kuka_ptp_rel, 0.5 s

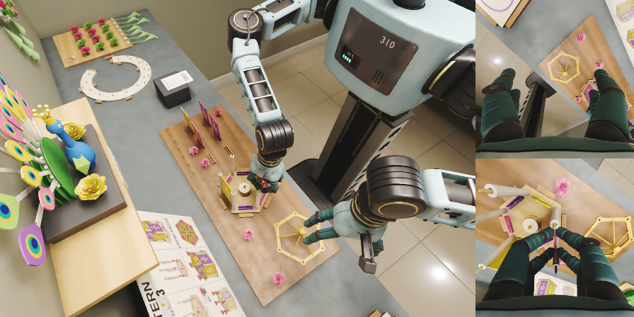R joints 87 3 -101 77 -91 80 137, 453 55 121, 1 -2 -100, -48 88 -2, 0, tips 18 -6 132, 19 8 132, -19 9 131, -19 -6 131. L joints 100 68 -93 111 -84 94 1, 441 294 249, 0 0 -100, 74 -67 1, 112, tips 19 66 131, 19 -66 131, -19 -66 131, -19 66 131. Torso joints 735. Base. Camera 709 322 789, -30 -47 -83, -85 53 0

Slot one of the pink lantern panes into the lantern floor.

R: PTP_REL {A1 1.02, A2 0.28, A3 0.77, A4 0.58, A5 0.72, A6 1.00, A7 0.10}
R: GRIP(5.5)
R: SET_thumb({thumb_x 0.0, thumb_y -8.3, thumb_z 1.6})
R: SET_index({index_x 0.0, index_y 11.0, index_z 3.3})
R: SET_middle({middle_x 0.0, middle_y 8.6, middle_z 1.4})
R: SET_ring({ring_x 0.0, ring_y -8.5, ring_z 2.0})
L: PTP_REL {A1 0.01, A2 0.04, A3 0.00, A4 0.06, A5 0.00, A6 0.00, A7 0.02}
